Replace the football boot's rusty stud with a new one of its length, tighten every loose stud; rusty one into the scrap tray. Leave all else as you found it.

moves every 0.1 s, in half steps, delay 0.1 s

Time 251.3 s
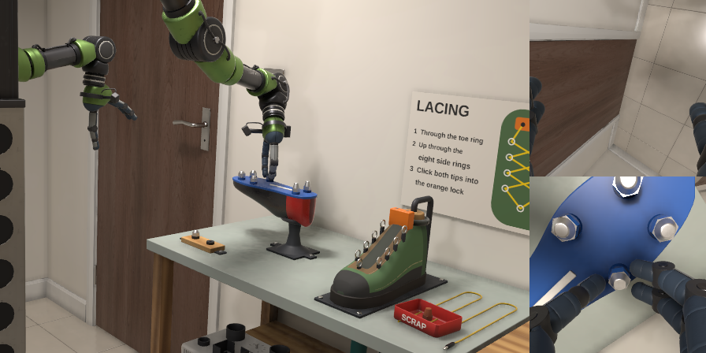C511 R508580680500600502487498599022t500480645i512519646m488519647e459494629 L392561714533585542448553433126t500575645i512426647m488426647e330513634

R499504498m500495500
R499504498500506500500m500498500
R499502498503510501500t500505499i500497499m500496499
R499500498503520501500t500509497i500494498m500494498
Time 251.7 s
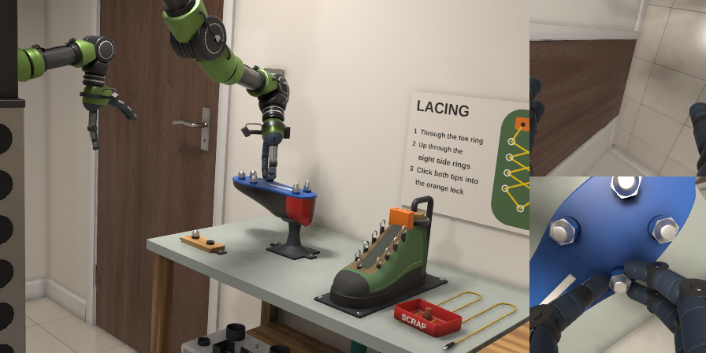C511 R507580680500600502489498599014t500484645i512514646m488515647e460493630 L392561714533585542448553433126t500575645i512426647m488426647e330513634

R499498498503536501500t500509496i500493497m500493497
R499498498502560499500t500510496i500494498m500492497
R499498498502584499500t500509497m500491497
R497498499503604501500
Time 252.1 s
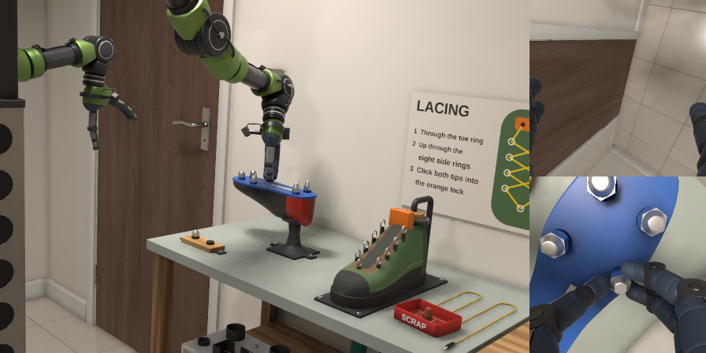C511 R507581680501600503516497599009t500486644i512511645m488514646e462491630 L392561714533585542448553433126t500575645i512426647m488426647e330513634

R497498499501618502500
R497498499501624502500m500492497
R500498500499626503500
R500498500499628503500
